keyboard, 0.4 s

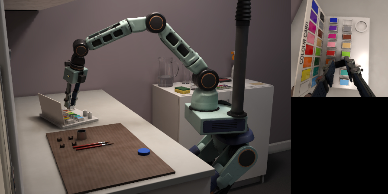R -365 385 1477, -27 94 20, 53 -3 85, 29. Base. Camera 482, 0 24 97, 100 1 0

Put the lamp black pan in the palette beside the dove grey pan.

> a57 f5 w88 i1 e13 j4 x10
